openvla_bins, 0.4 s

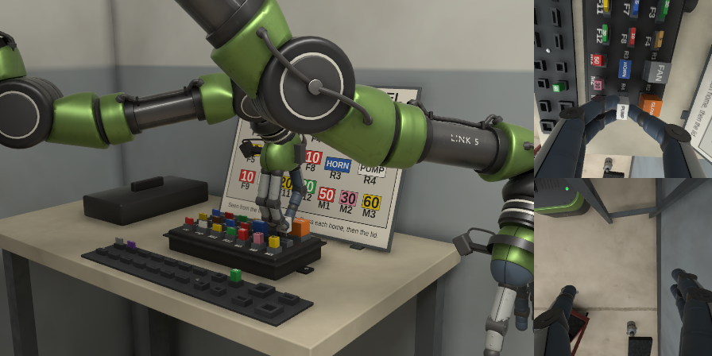R 308 208 751, 1 98 22, 66 -17 73, 126, tips 0 -75 146, 12 74 147, -12 74 147. L 29 69 1017, 2 97 24, 63 -20 75, 8, tips 0 12 144, 12 -13 146, -12 -13 147. Base. Camera 376, -1 -98 -22

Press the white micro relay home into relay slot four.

128 128 128 128 128 128 255 128 128 128 128 128 128 128 128 128 128 129 129 126 128 129 0 128 128 128 128 128 128 128 128 128 128 128 128
